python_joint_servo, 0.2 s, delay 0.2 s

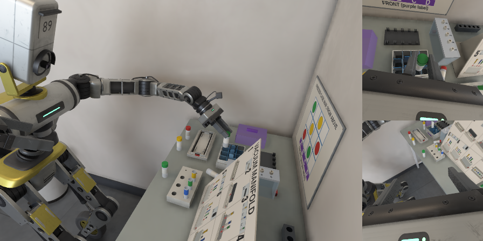R joints 73 71 -15 114 -54 92 -12, 334 -235 366, 35 72 -60, 92 -38 7, 110. L joints 77 45 -67 74 -116 47 16, 697 272 148, 80 -20 -57, -25 -97 0, 23. Torso joints 309. Base. Camera 760 -525 658, -27 82 -51, 94 33 3
right.servo_j([1.276, 1.242, -0.267, 1.992, -0.945, 1.602, -0.204])
right.gripper.move(0.110)
left.servo_j([1.340, 0.791, -1.164, 1.300, -2.029, 0.818, 0.281])
left.gripper.move(0.023)
torso.move(0.309)
base.move(0.000, 0.000, 0.000)

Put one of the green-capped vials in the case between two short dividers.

left.servo_j([1.286, 0.788, -1.179, 1.294, -2.055, 0.770, 0.279])
left.gripper.move(0.019)
